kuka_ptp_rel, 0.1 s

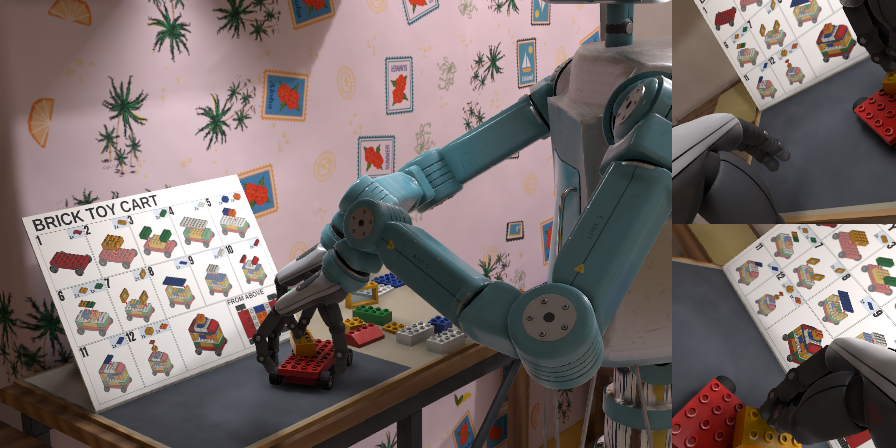R joints 64 7 -76 87 20 -92 85, 529 5 81, 1 3 -100, 97 -24 0, 0, tips 16 49 122, 26 49 124, 7 49 124. L joints 38 36 -39 113 28 -80 36, 507 185 97, 0 0 -100, -99 17 0, 80, tips 16 1 124, 24 -95 126, 7 -94 125. Torso joints 319. Base. Camera 398 1428 585, 5 -97 -23, -100 -5 -2

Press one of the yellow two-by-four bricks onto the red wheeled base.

R: PTP_REL {A1 0.04, A2 0.02, A3 0.04, A4 0.04, A5 0.04, A6 -0.05, A7 -0.03}
R: SET_thumb({thumb_x 0.2, thumb_y -1.4, thumb_z 1.0})
R: SET_index({index_x 0.0, index_y 1.1, index_z 0.5})
